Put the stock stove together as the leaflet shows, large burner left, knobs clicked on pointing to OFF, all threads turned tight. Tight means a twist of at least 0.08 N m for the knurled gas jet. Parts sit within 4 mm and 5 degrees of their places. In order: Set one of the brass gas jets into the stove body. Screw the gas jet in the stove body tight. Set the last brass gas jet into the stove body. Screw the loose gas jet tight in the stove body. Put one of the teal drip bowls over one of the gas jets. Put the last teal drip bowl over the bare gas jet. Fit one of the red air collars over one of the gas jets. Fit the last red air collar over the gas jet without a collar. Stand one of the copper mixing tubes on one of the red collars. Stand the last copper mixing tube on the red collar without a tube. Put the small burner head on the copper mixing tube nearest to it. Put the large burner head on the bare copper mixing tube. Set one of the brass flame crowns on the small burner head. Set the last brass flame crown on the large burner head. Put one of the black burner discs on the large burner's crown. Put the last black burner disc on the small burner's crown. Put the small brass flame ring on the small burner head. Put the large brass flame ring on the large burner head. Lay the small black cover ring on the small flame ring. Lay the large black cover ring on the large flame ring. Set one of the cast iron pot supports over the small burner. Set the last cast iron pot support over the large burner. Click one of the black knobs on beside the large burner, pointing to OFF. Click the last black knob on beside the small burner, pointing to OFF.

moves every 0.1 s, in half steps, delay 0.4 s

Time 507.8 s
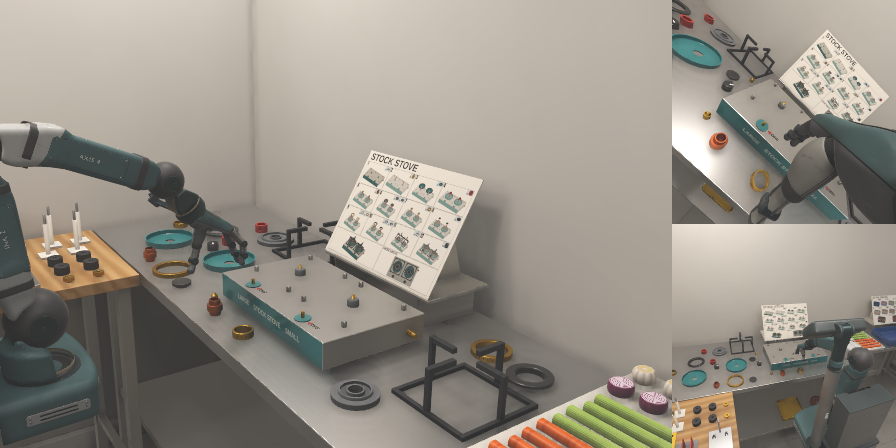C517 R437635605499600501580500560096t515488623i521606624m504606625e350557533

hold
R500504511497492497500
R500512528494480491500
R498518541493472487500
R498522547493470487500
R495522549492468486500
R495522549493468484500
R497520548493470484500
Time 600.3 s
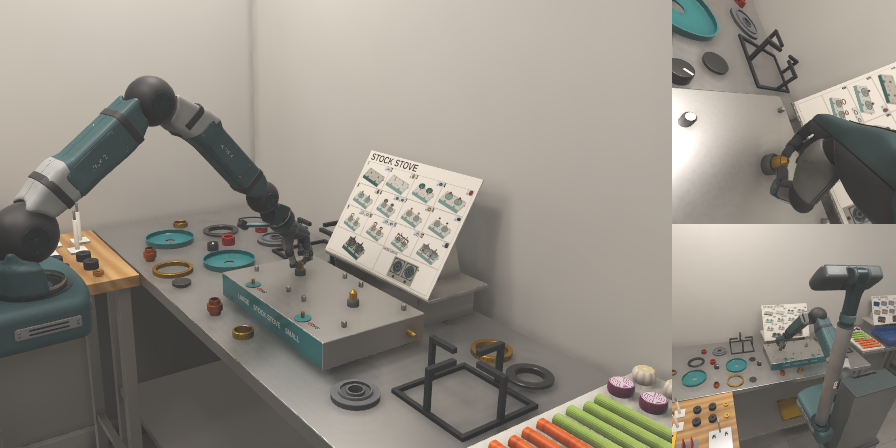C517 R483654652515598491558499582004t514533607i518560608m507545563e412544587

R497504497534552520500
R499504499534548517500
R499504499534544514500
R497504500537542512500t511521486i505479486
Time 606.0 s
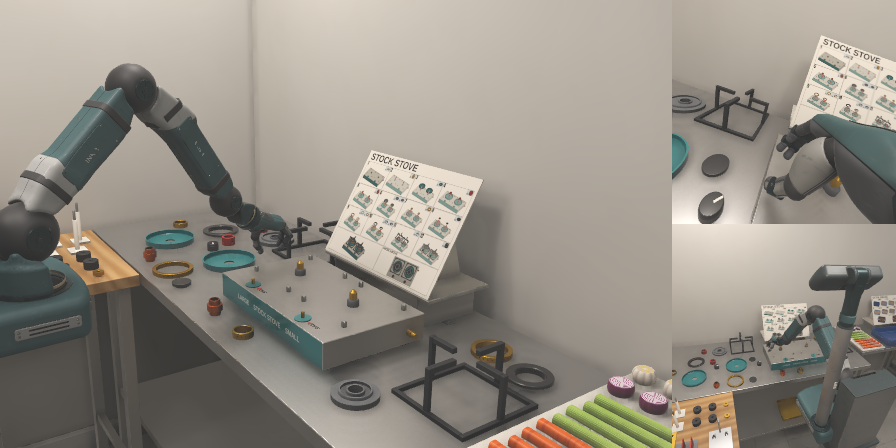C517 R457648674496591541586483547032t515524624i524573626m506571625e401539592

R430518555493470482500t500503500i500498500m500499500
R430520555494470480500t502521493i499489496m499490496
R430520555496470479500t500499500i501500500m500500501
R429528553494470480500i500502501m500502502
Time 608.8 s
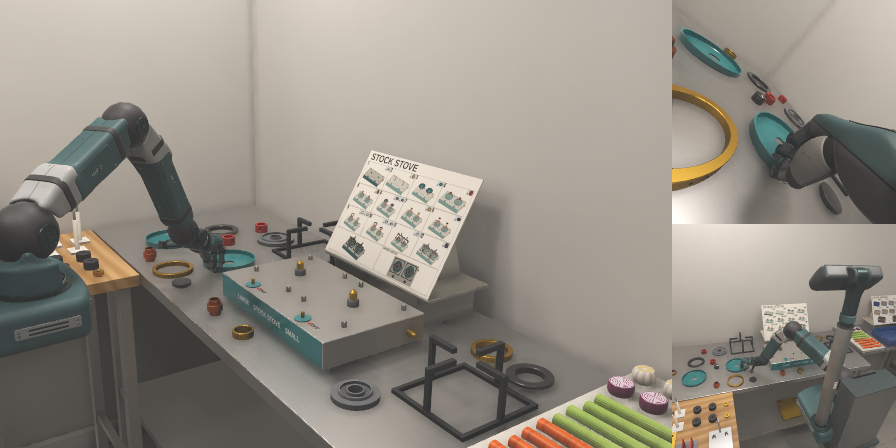C517 R419674704512594531533467589001t515539624i524555626m507554625e390560614

Rt502516494
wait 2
R500482500
R501456499
R503430497
R507416490500502500500
R519412473500504500500
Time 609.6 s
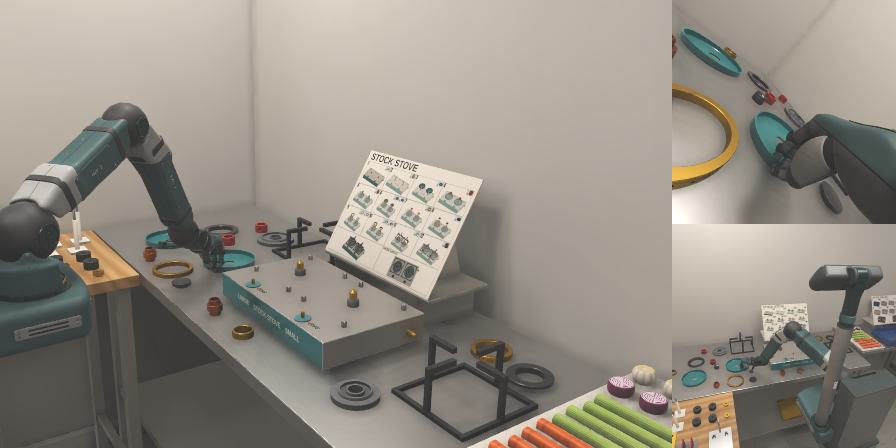C517 R419674703511595531533467589000t516540624i524555625m507553625e390559614

R533414456500508500500
R544428440500512500500
R554446427500514500500
R560462421500516500500i497490496m498488494
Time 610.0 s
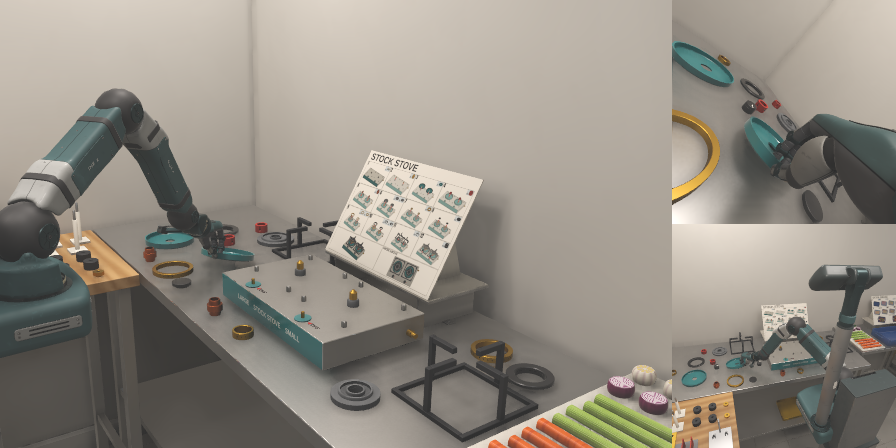C517 R420658702512595530534467588000t515540624i525555625m507555626e388547606

R563470416500518500500
R564474414500518500500
R566478413500518500500
R566478413500520500500
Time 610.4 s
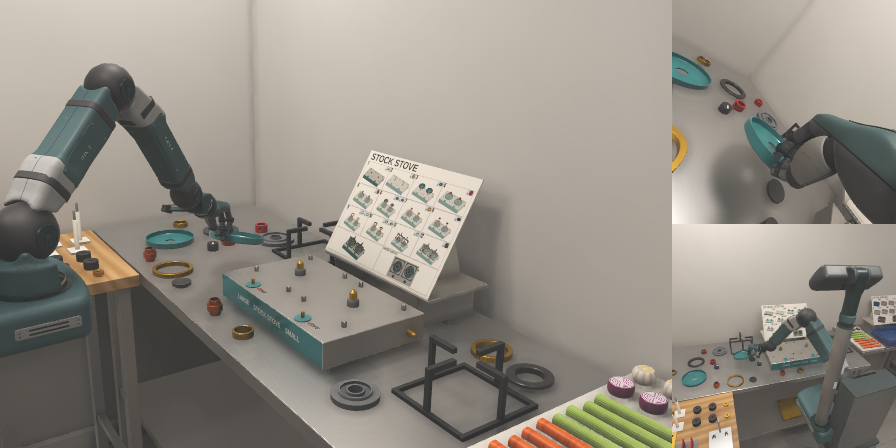C517 R430645688514595529541468585000t515541624i525555625m507555626e389536594

R566478413501520499500
R567478411500520497500
R567478411499520499500
R567476411500522500500
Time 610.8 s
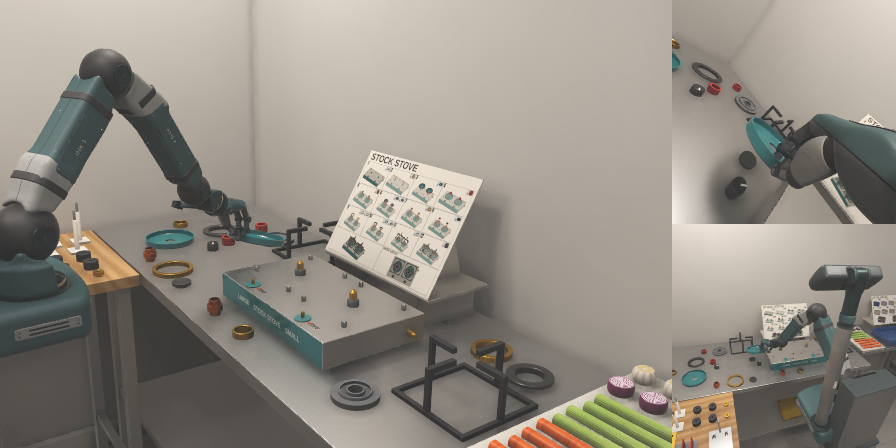C517 R444639670518595527553468579000t515541624i524556625m505555626e392529584

R567476411500522500500
R567478411499522499500
R567478411499522499500
R567478411500522497500
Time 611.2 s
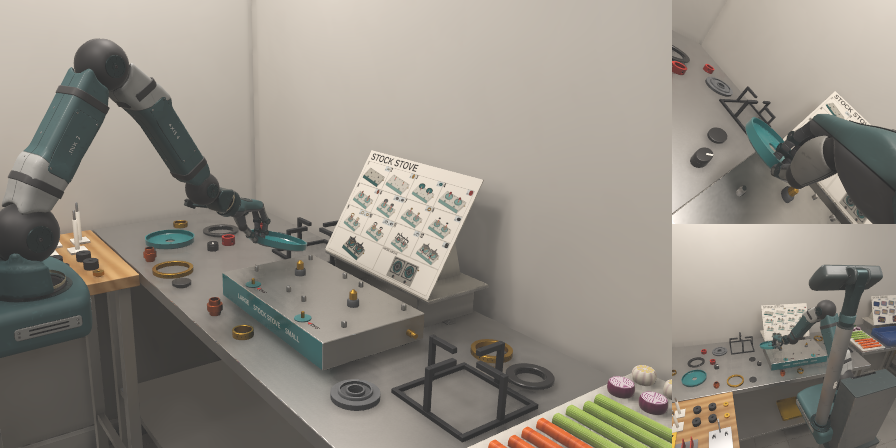C517 R457634652522595524564468570000t515541624i524556625m505555626e393525574

R567476411500522497500
R567478411500522500500
R567480411500522500500
R567484409499522499500
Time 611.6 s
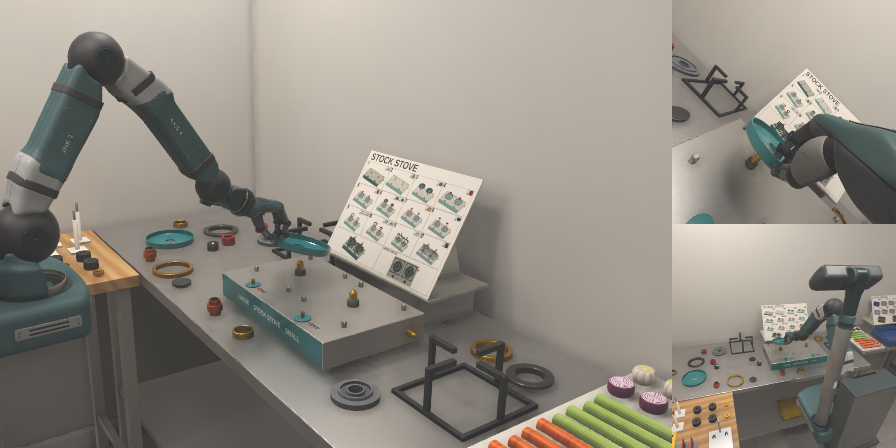C517 R471630633525595520575468558000t515541624i524556625m505555626e394522566

R566494410500522497500
R560520421500520497500
R549544435499516499500
R530550459
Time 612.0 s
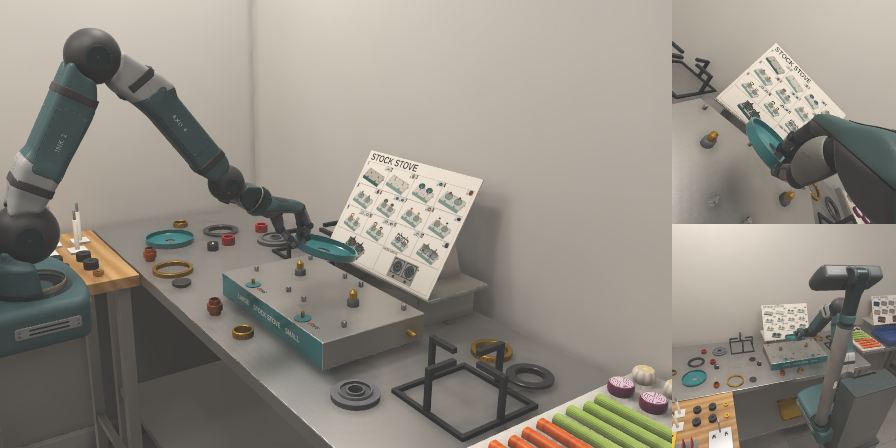C517 R485625615528595516583468546000t515541624i524556625m505555626e395521560

R511544483t503515495i498488496m500488493
R503526494
R500510497
hold
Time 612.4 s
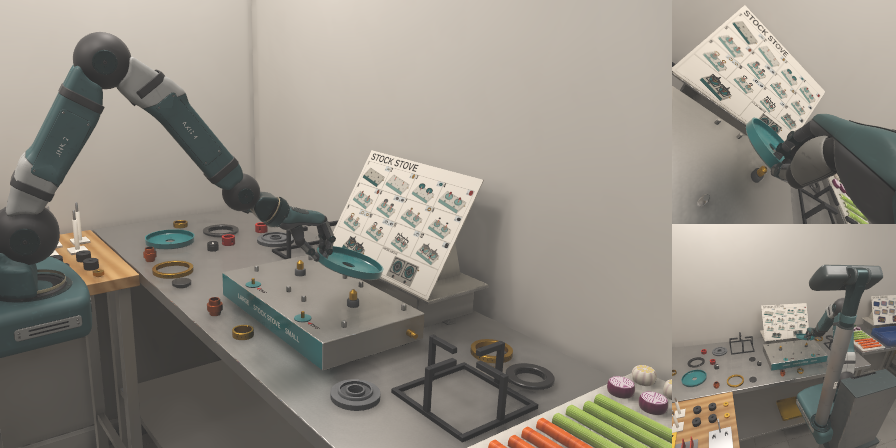C517 R496631600530595512588468535000t515541624i524556625m505554626e403525559

R499498499501500499500
R500498500
R501500499
R503508497501502499500
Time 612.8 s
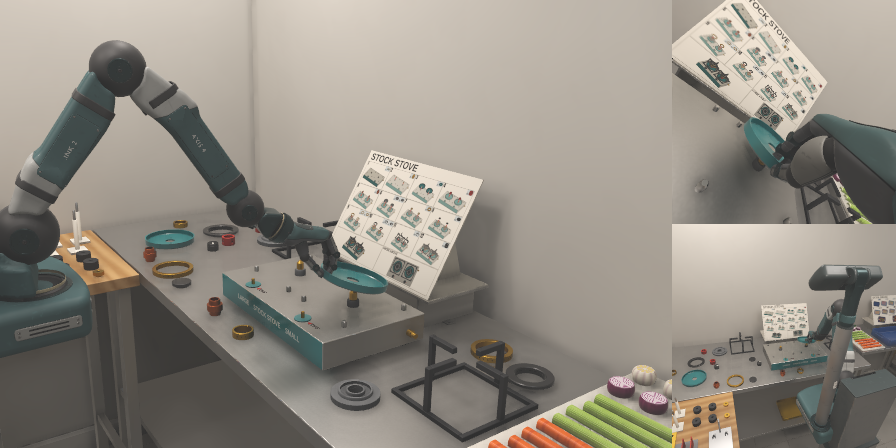C517 R497636599530595511588468535000t515540624i524555626m506554626e406527559

R504516496
R503522497
R501524499
R500528500
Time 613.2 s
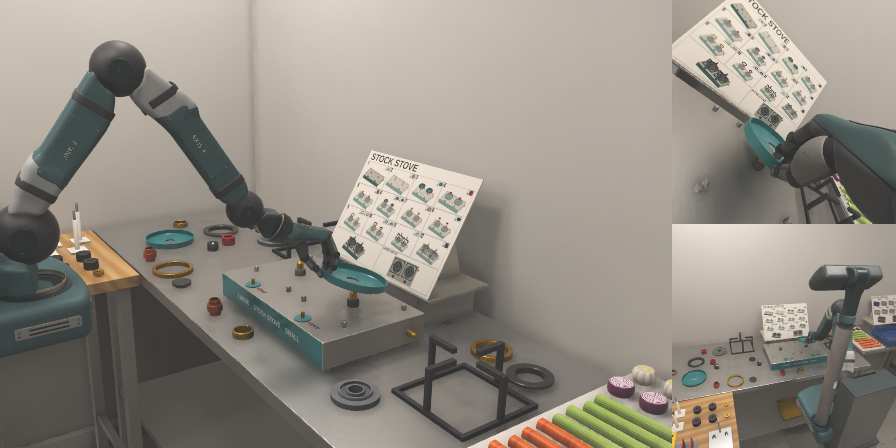C517 R497636599530595512588467534000t515540624i525555626m506554626e406527560

R500526500
R499522499
R499518499
R496516499t504516494i497489495
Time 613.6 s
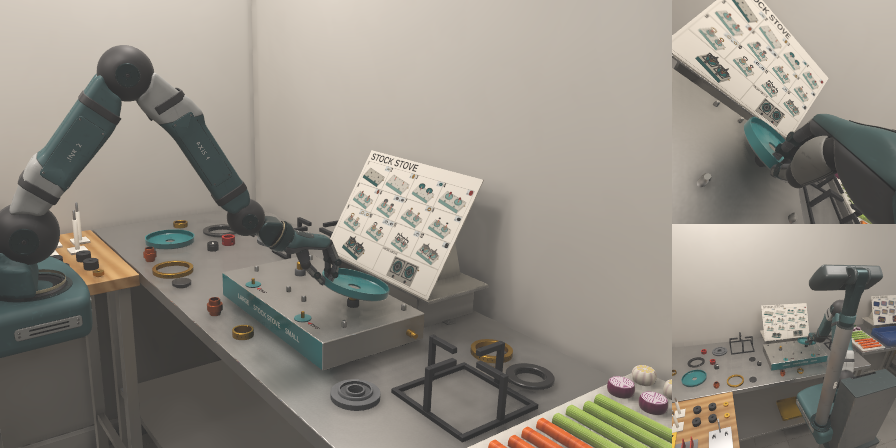C517 R498642598530595512588467533000t515540624i525555626m506554626e410530561

R496514499
R496510499
R494508497
R494510497
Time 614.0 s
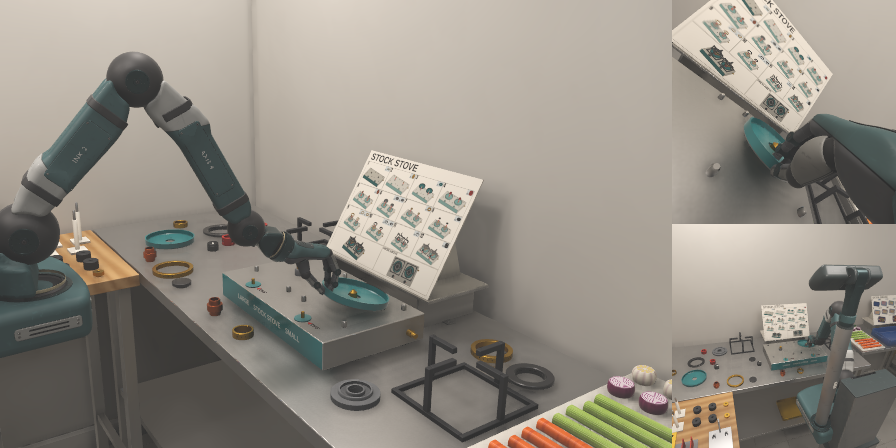C517 R498647598531594512588467533000t515540624i524554626m506554626e413532562

R496512499
R500512500
R501512501
R503510500
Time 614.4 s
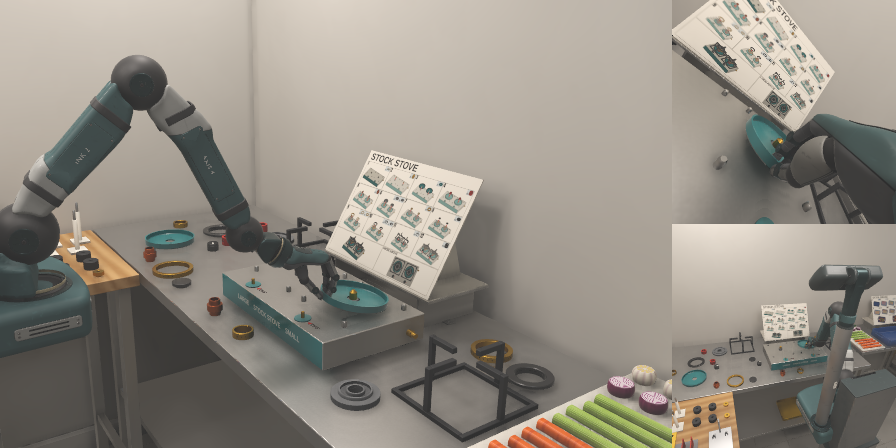C517 R497649598531594512588467533000t515540624i524554625m506554626e414533562

R501510501
R499510499
R499510499
R499506499
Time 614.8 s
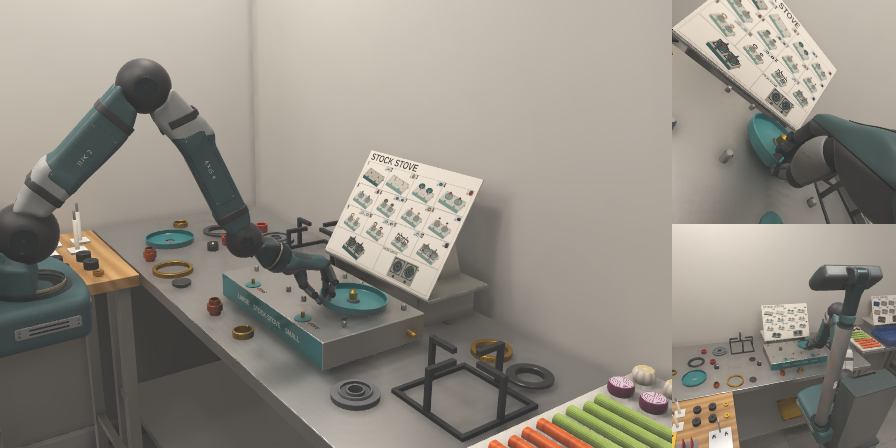C517 R497652598531594512588467533000t515540624i524554625m506554626e416535563

hold
hold
Rt502508497i498495498m500494497
R499498499t499500500i500499500m500499500
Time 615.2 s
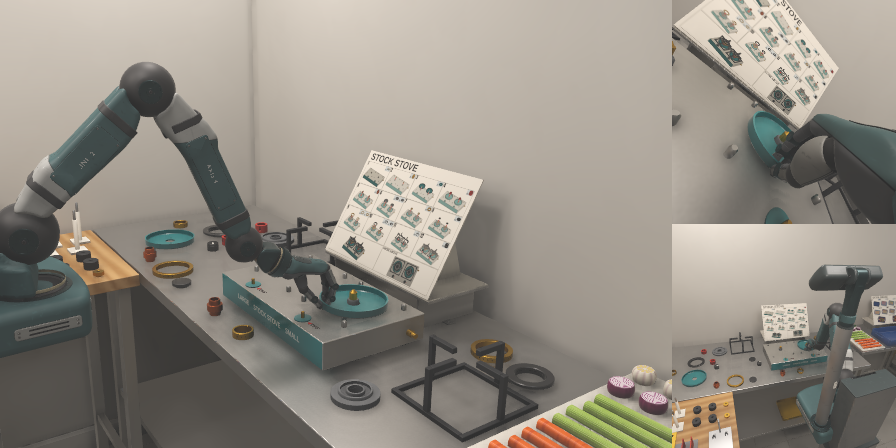C517 R497654598531594512588467533000t515540624i524554625m506553625e418536564

Rt500498500i500502500m500502500
Rt500496500i501504500m500504500
Rt500493499i500508499m500509499
Rt500493500i500507500
Rt500496500m500505500
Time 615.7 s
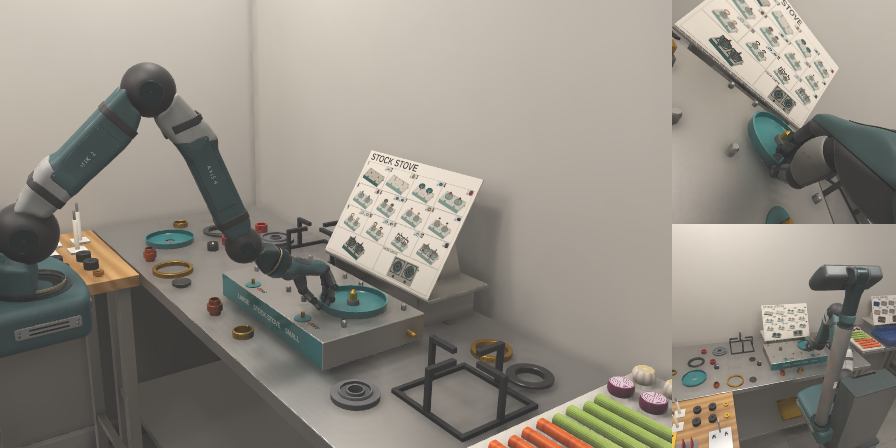C517 R496654597531594512588467533002t515538625i524555626m506554626e418536564

hold
R500496500t500499500i500501500m500501500
R500478500
R497458497
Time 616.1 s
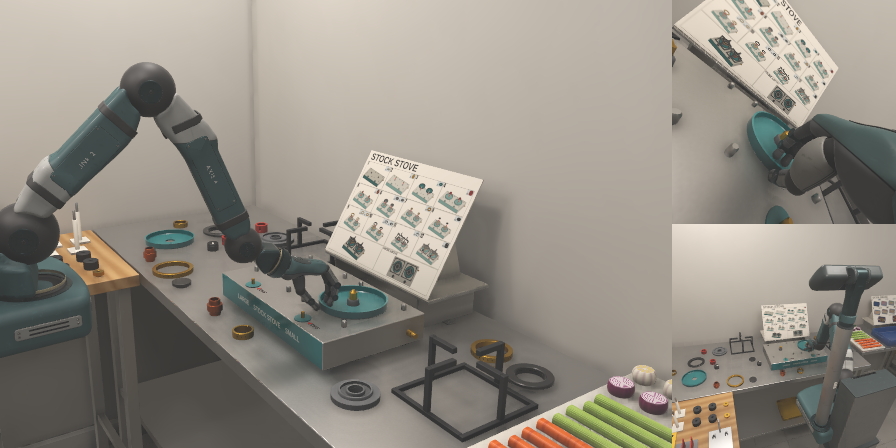C517 R496654597531594512588467533016t515531624i524562625m506563625e417536564

R486444486500502500500
R475440474
R471456470499504501500
R473476470
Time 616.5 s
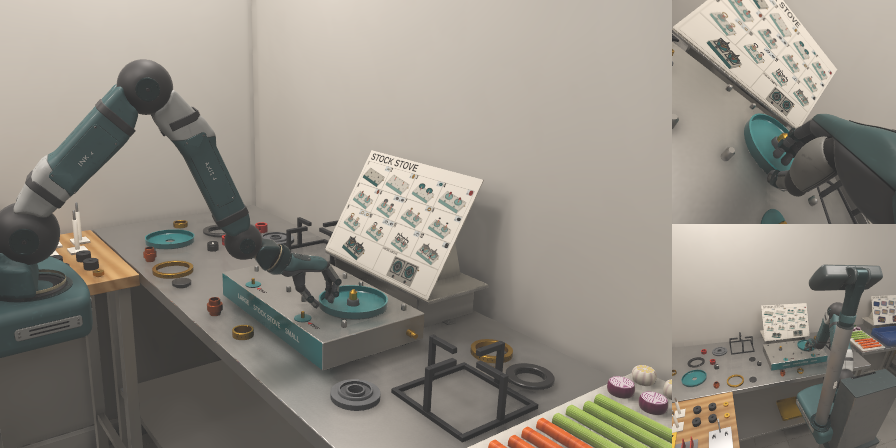C517 R496650597531594512588467533018t515530624i524563625m506563625e414533562

R485490481500504500500
hold
hold
hold
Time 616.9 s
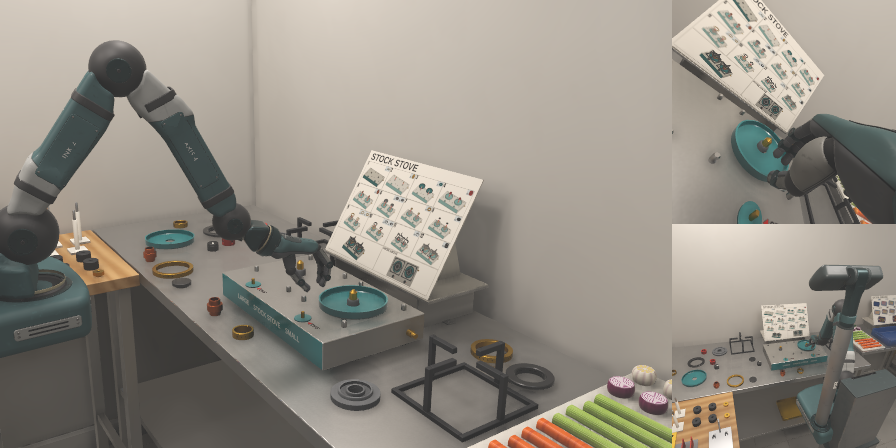C517 R490640591531594511589467531018t515530624i524563625m506564625e405526558

B500500502
B500500508
B500500517
B500500526
R499500501500500500500 B500500535
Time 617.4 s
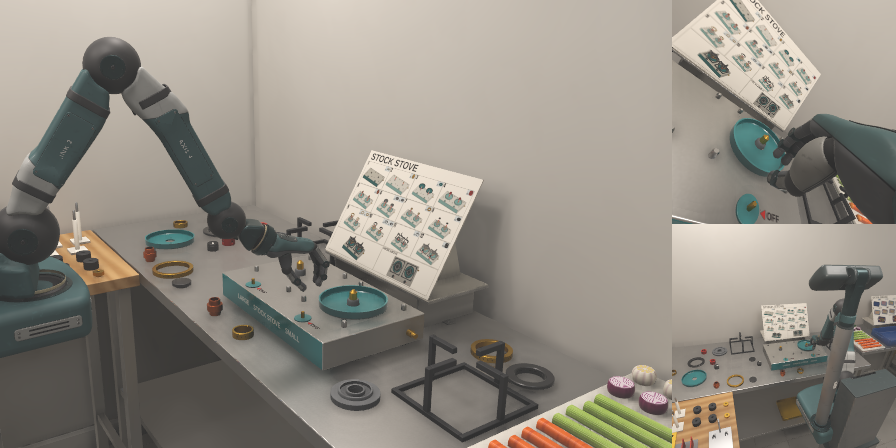C517 R490640591531594511589467530018t515530624i524563625m506564625e404525557

B500500543
B500500551
B500500557
R500500503 B500500563
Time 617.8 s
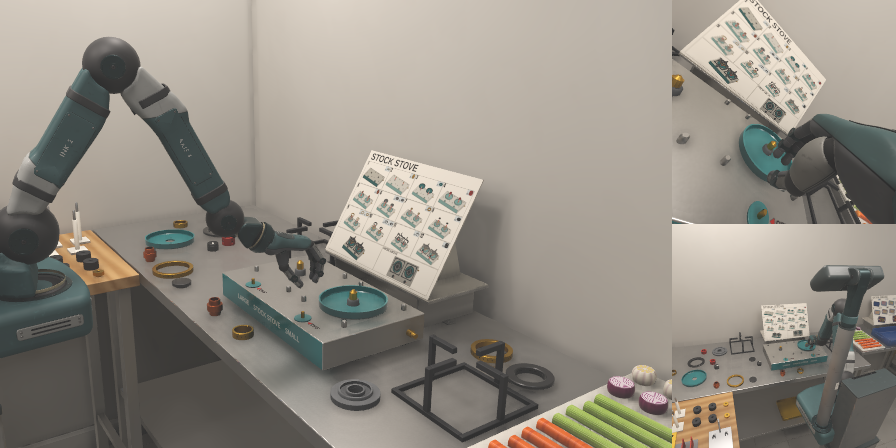C517 R486640599530594513587467536018t515530624i524563625m506564625e402525561

B500500568
B500500573
B500500576
B500500580
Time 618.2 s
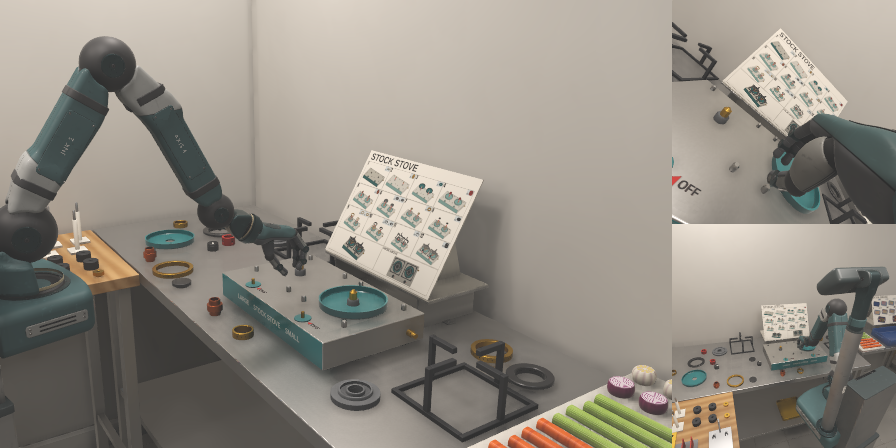C517 R474640620528594518581467549018t515530624i524563625m506564625e397525569

B500500581
B500500581
B500500581
B500500581
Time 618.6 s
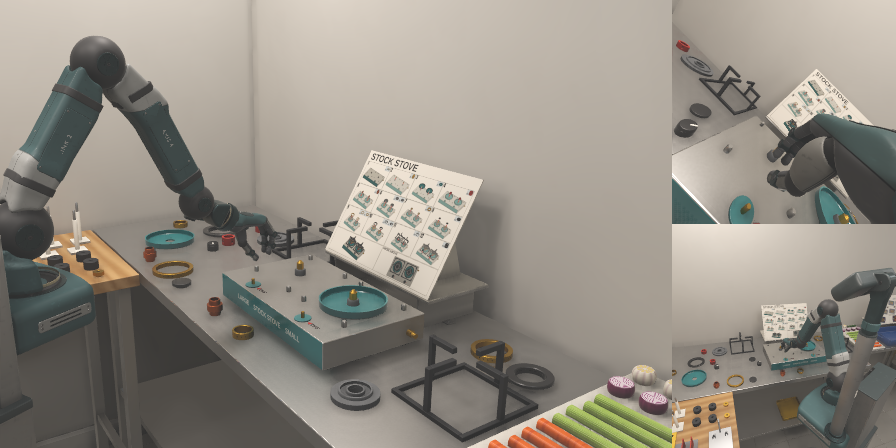C517 R452640645523594523567467566018t515530624i524563625m506564625e388525579

B500500578
B500500574
B500500570
B500500565
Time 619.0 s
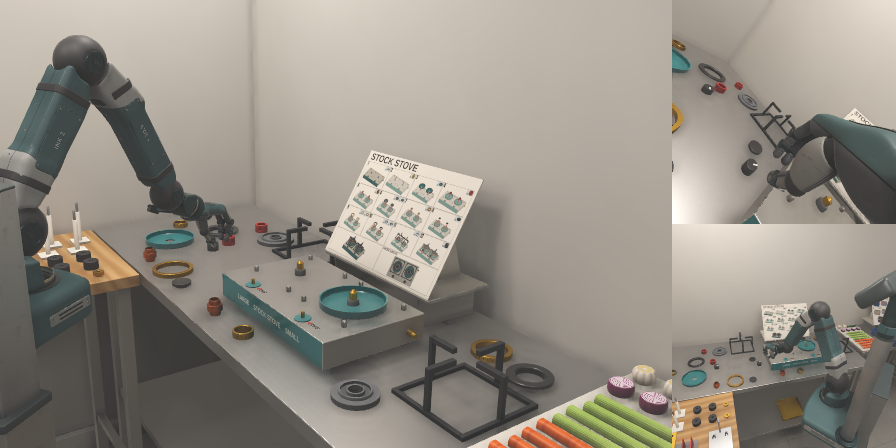C517 R421640666517594528549467581018t515530624i524563625m506564625e376525586

B500500558
R500500500 B500500552
B500500545
B500500537
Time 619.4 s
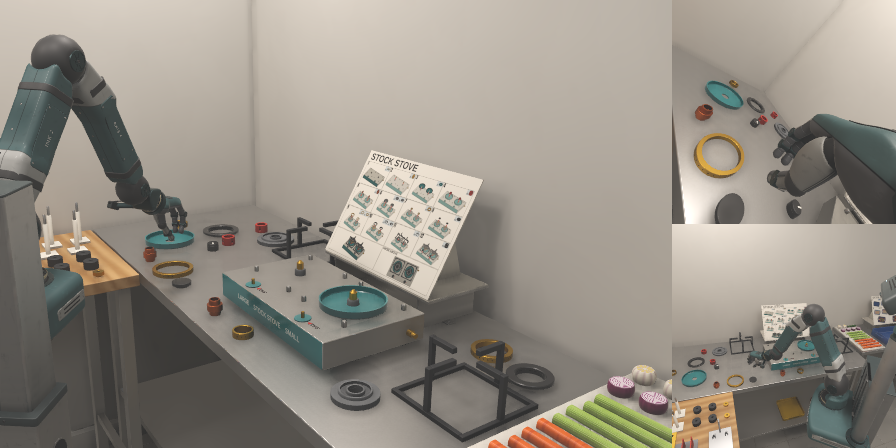C517 R390640679510594531530467590018t515530624i524563625m506564625e364525590

R501500499 B500500528
B500500519
B500500511
R501500501 B502500504
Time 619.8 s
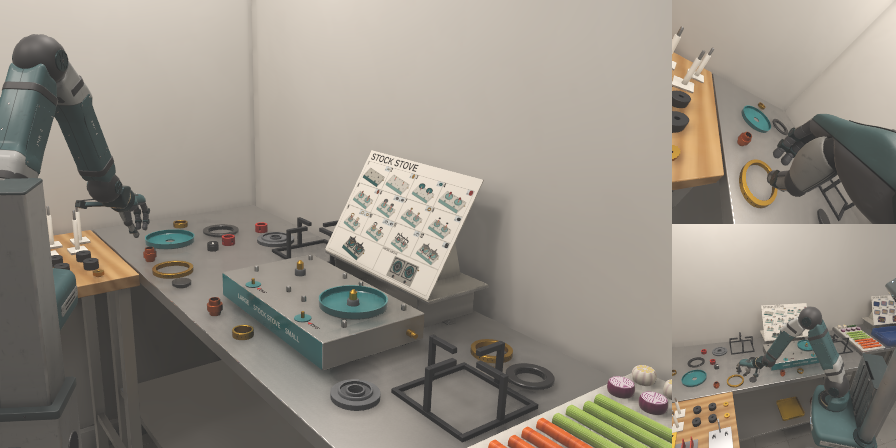C517 R368640683505594533516467593018t515530624i524563625m506564625e356525592

B509500500
B519500499
B530500499
B540500499
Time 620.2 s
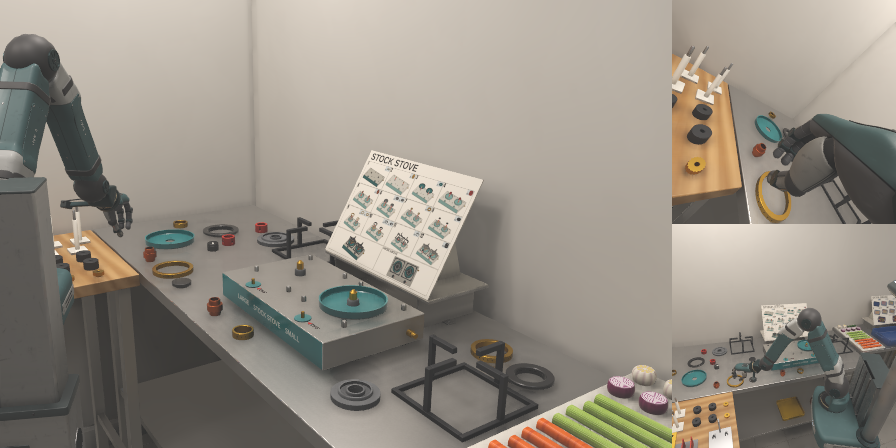C517 R361640683504594533511467594018t515530624i524563625m506564625e354525592

B548500500
B555500500
B561500500
B565500499
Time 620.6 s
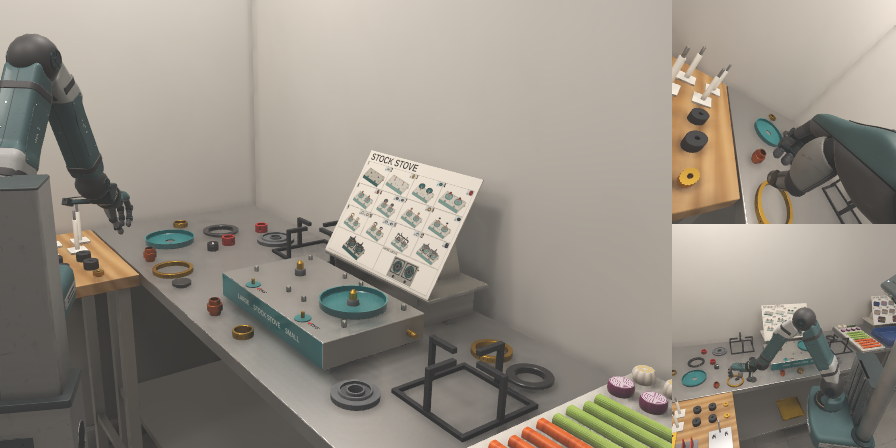C517 R359640693504594533512467594018t515530624i524563625m506564625e351525604

B566500500
B566500500
B565500500
B561500500
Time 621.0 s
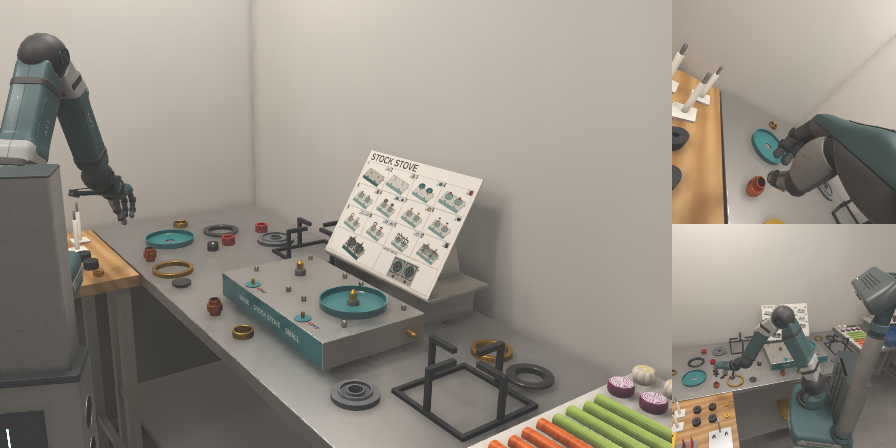C517 R354640718504594533512467594018t515530624i524563625m506564625e346525629

B556500500
B549500499
R500498497 B540500499
B531500500
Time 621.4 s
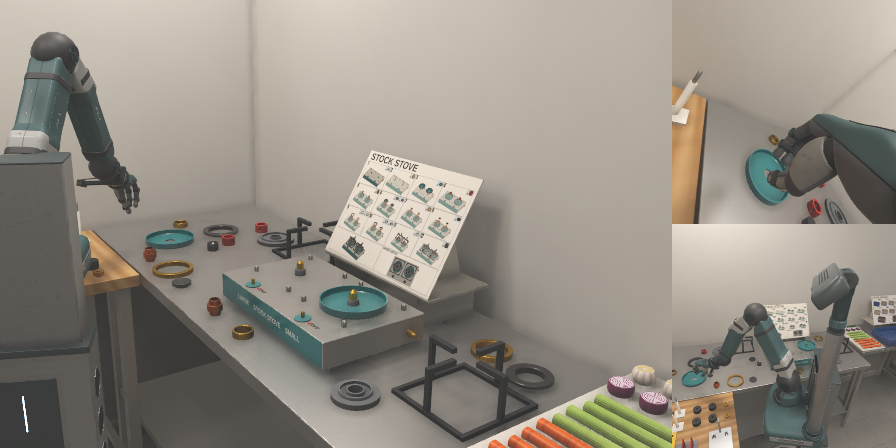C517 R349640746504594533512467594018t515530624i524563625m506564625e341525657

B521500500
B510500500
B502500493
B499500479
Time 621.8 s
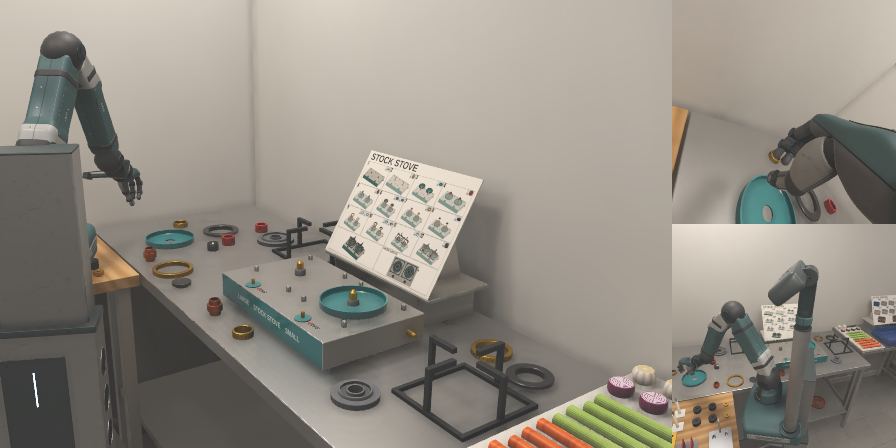C517 R346640766504594533512467594018t515530624i524563625m506564625e338525675

R501500499 B500500464
B500500460
R501500501 B500500469
B500500486
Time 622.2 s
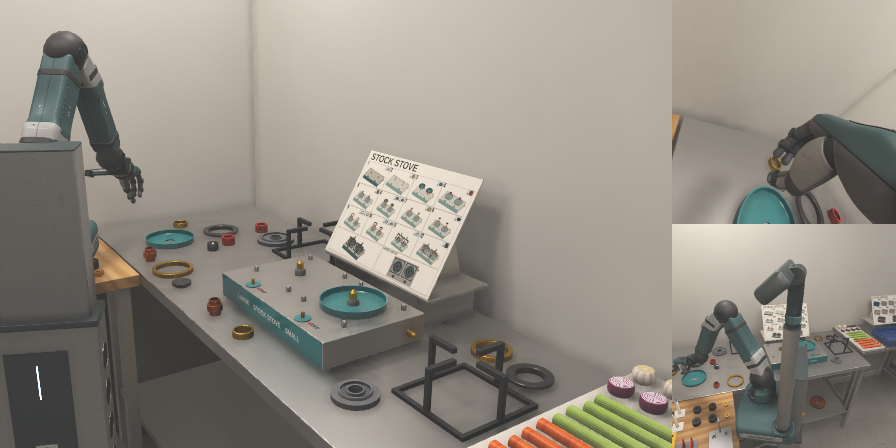C517 R347640769504594533513467593018t515530624i524563625m506564625e339525677

R497498500
hold
hold
R501500499
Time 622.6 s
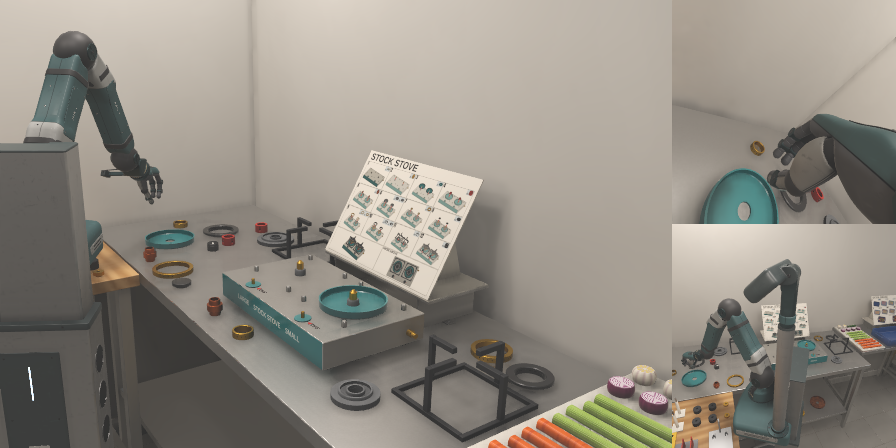C517 R362640767508594532523467592018t515530624i524563625m506564625e344525677

hold
hold
R503514483500502500500
R506530466500504500500
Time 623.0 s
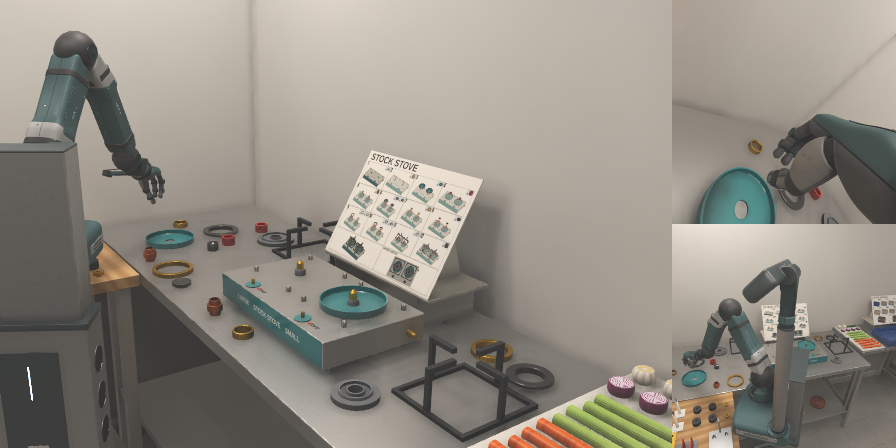C517 R362640767507594532522467592018t515530624i524563625m506564625e344525677

R509550452500504500500
R512566446500506500500
R512576452500506500500
R509576463
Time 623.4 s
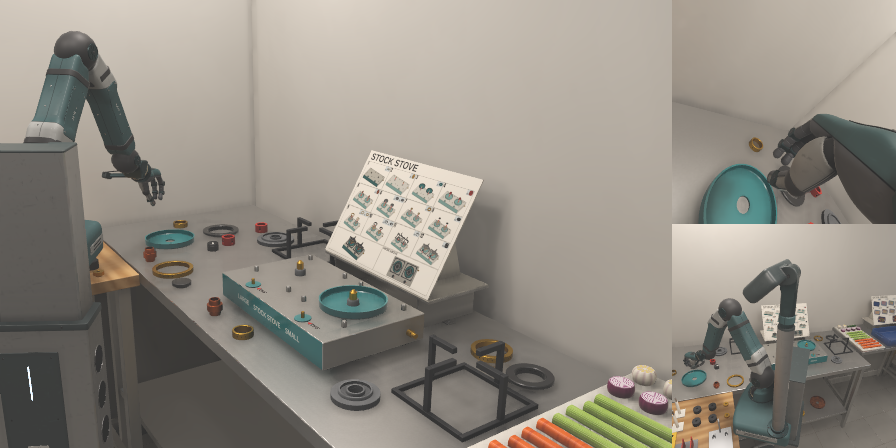C517 R362643764508594532523467591018t515530624i524563625m506564625e345526678

R504564479500502500500
R503548492
R503526497
R501508499
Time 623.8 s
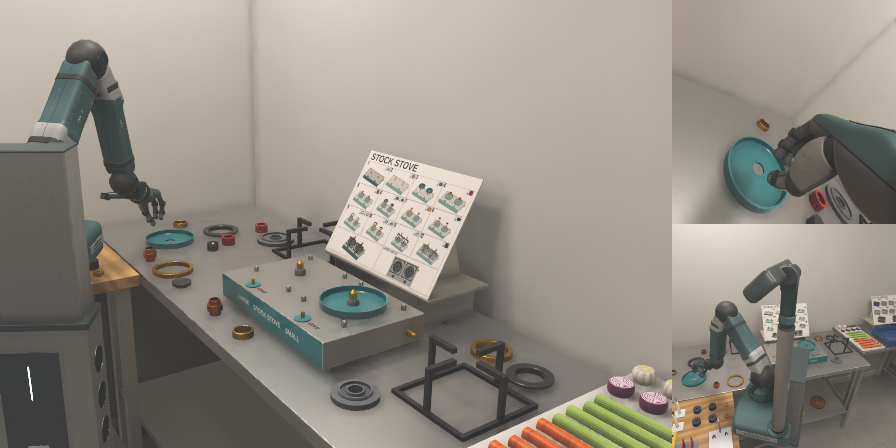C517 R364658754509594532527467590018t515530624i524563625m506564625e349533687

hold
hold
R500516500
R500534500
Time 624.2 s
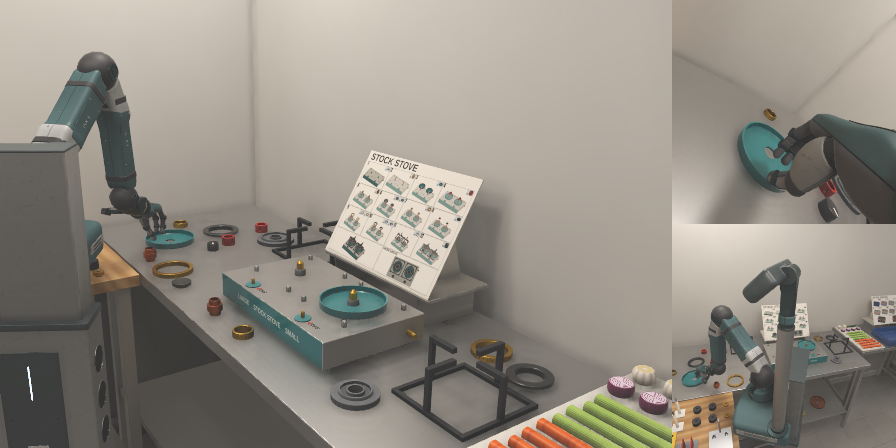C517 R365665752509594532527467590018t515530624i524563625m506564625e351538692

R501540501
R501536499t500504500i500496500m500495500
R501522499
R500508500t500504500i500496500m500495500
R500504500t500503500i500496500m500495500
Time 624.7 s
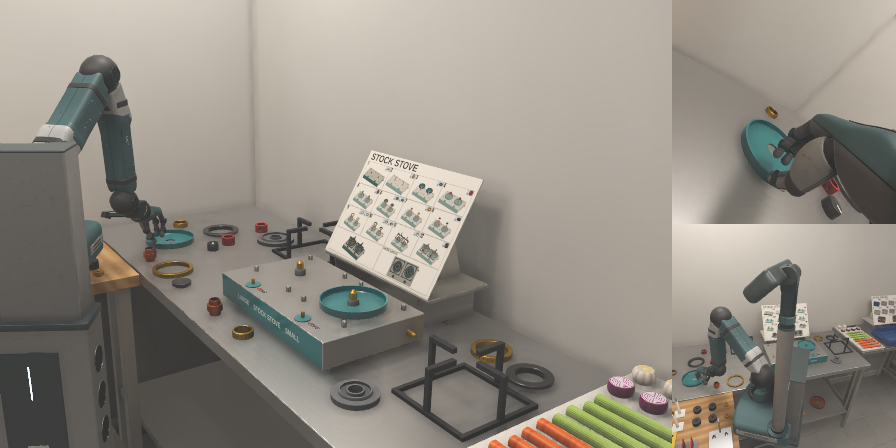C517 R365670752509594532527467590018t515530624i524563625m506564625e352543697

Rt500503500i500496500m500495500
R501504501i500495500m500499500
R501506501t500502501i499495500
R500504500t500497501i499495500
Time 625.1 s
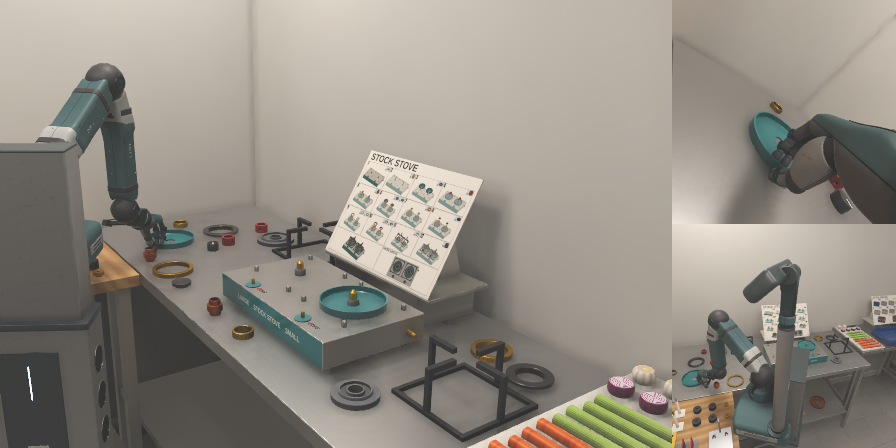C517 R365673752509594532527467590009t515535624i524559625m506559625e353546699

Rt500501500i499498499m500497499
Rt501507497i499495497m499493497
Rt502514494i498493496m499491496
Rt502515494i498492497
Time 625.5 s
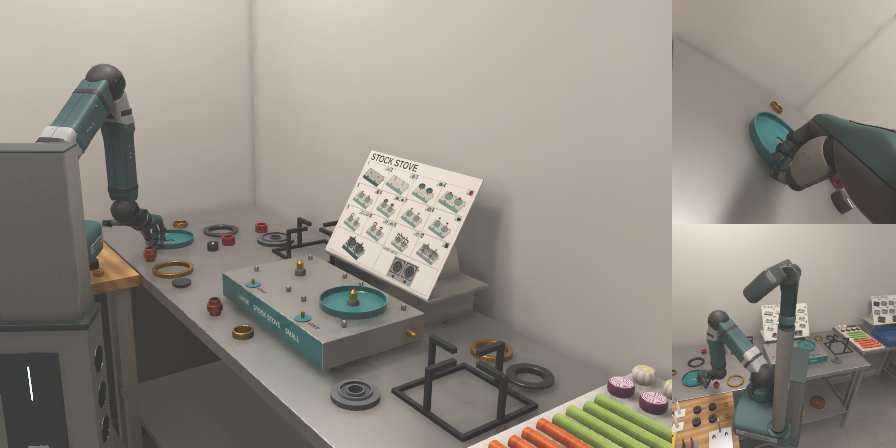C517 R365674752509594532527467590002t515539624i524555626m506557626e353546699

Rm500492496
hold
hold
R500480500499500499500
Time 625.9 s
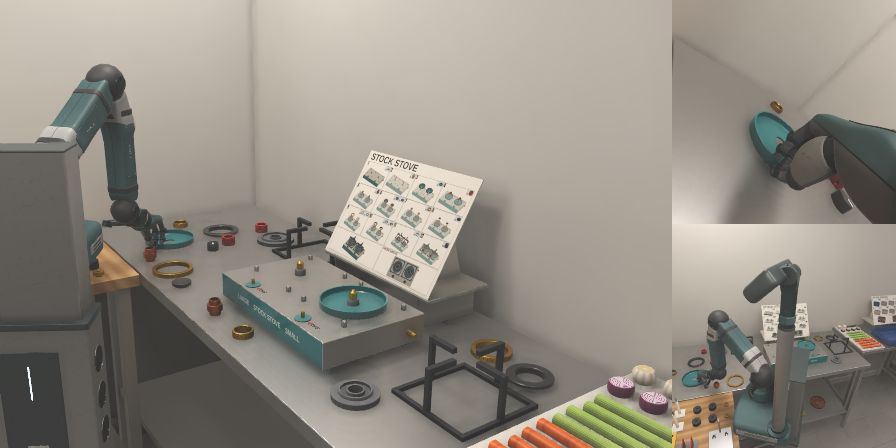C517 R365674752509594532527467590000t515540623i524554625m506555625e353546699

R501454499
R510432493500502500500
R526422483500508500500
R548428469500514500500
R568442452500520500500
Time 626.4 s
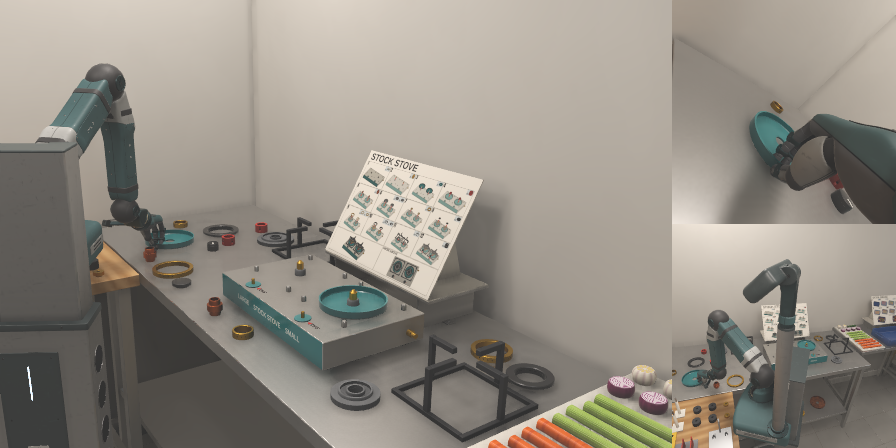C517 R365671752509595531527467591000t515540623i523554625m507555625e352542696

R582456444500524500500m498489495
R588468441501526499500
R592474440501526499500
R594478438499528499500
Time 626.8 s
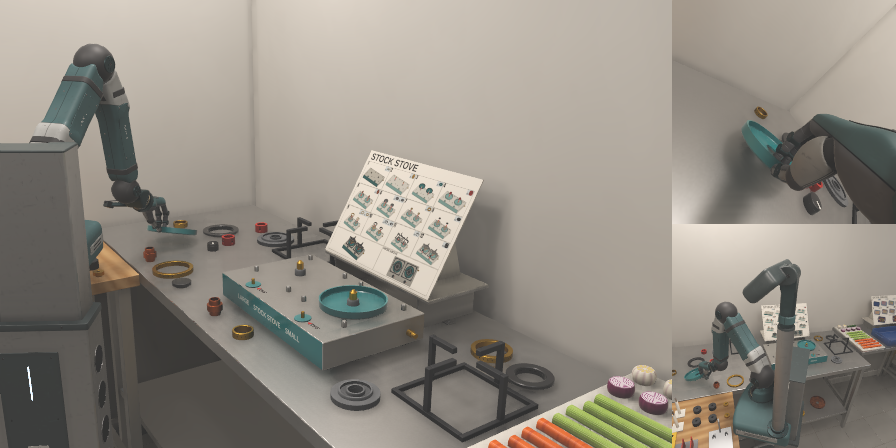C517 R372656747511595530534468588000t515540623i524555626m507556626e352529681

R595478437499528499500
R594478436500528497500
R592480434501528499500
R592478431501528499500t501513495i498491496
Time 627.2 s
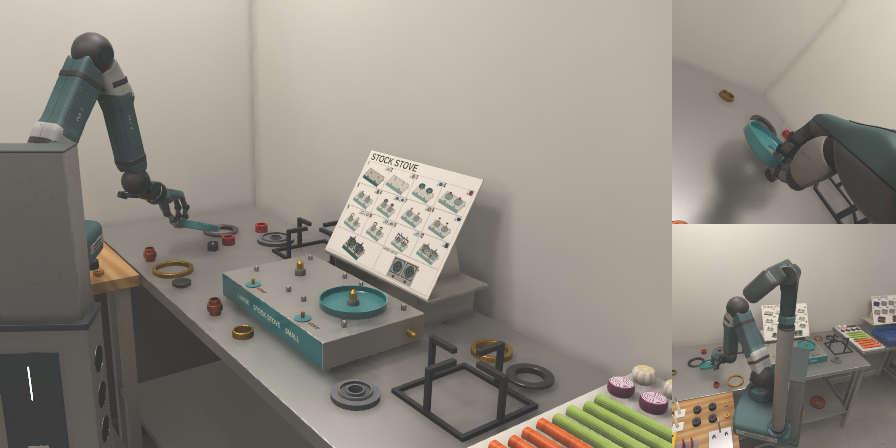C517 R391649735517595528550468580000t515540623i524555626m506556626e357525670

R590478429499528499500
R585476424499526499500
R581478420500528497500
R578478414500528497500
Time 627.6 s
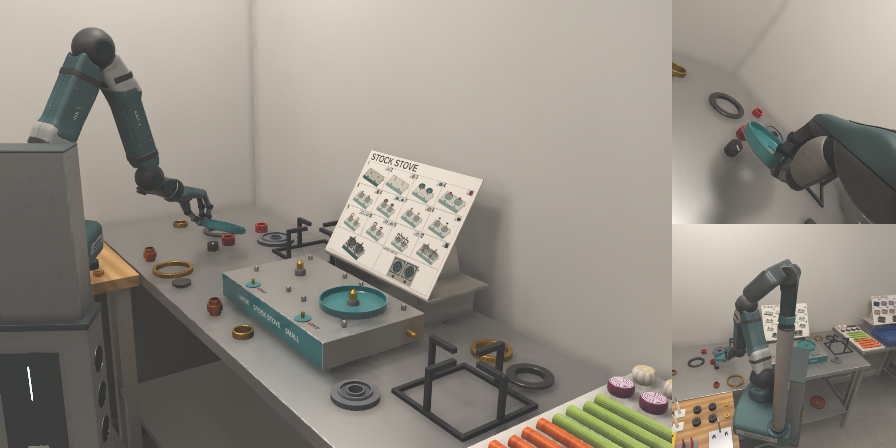C517 R410645721522595524566468568000t515540623i524555626m506556626e360522661

R574478410500528497500
R569476407499526499500
R564476406499526499500
R563478404500526497500
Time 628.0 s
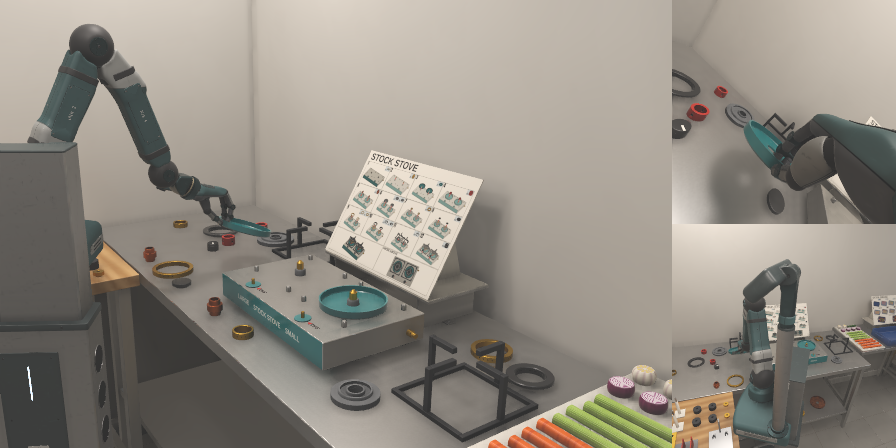C517 R428640706526595519578468554000t515540623i523555625m506556626e362520653

R562478403500526497500
R562476403499526499500
R562478403499526499500
R560484401499524499500
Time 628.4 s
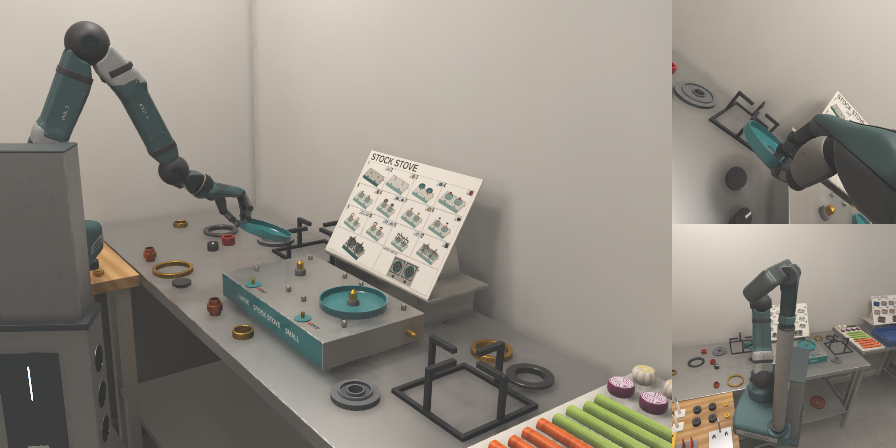C517 R442635686529595513587468538000t515540623i523555625m506556626e362519646

R560494404499524499500
R554504413499520499500t501512496m500489494
R536522442500514497500
R516534470
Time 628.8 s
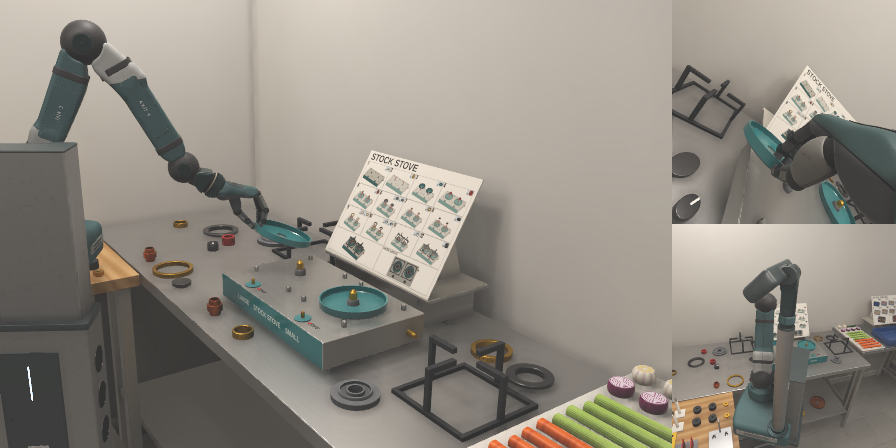C517 R455631667531595508592468521000t515540623i523555625m506556626e363519641

R504526487
R501508496499500499500
hold
hold
